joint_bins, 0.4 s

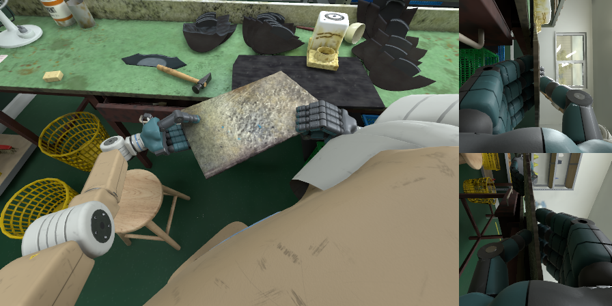R joints -37 56 73 4 82 42, 258 -519 773, 79 60 12, -10 -7 99, 2, tips 0 -18 179, 43 9 183, 14 9 183, -14 9 183, -43 9 183. L joints 52 -11 23 91 -86 68, 501 -237 761, -29 -96 3, 1 2 100, 2, tips 0 17 179, 43 -11 183, 14 -11 183, -14 -11 183, -43 -11 183. Torso joints 387. Camera 91 -51 1269, 40 -34 -85, -65 -76 0

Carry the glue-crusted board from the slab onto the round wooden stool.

110 136 158 139 113 118 0 128 128 128 128 128 128 128 128 128 128 128 128 128 128 128 91 129 210 113 117 177 0 128 128 128 128 128 128 128 128 128 128 128 128 128 128 128 128
